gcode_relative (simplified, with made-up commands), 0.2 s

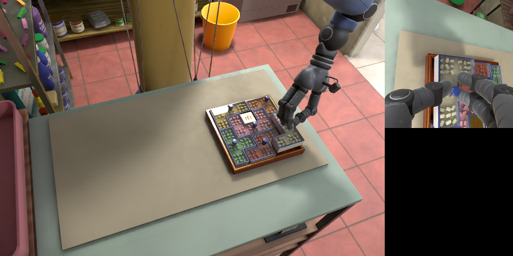R 758 155 93, 39 -42 -82, -8 -90 42, 5, tips 0 -5 171, 15 23 178, -15 22 178. Base. Camera 1166 -352 828, -53 23 -81, 34 94 4

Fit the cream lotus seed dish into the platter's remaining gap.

G91 G1 X0.8 Y0.2 Z-9.5 A0.0 B0.0 C0.0 S0.0
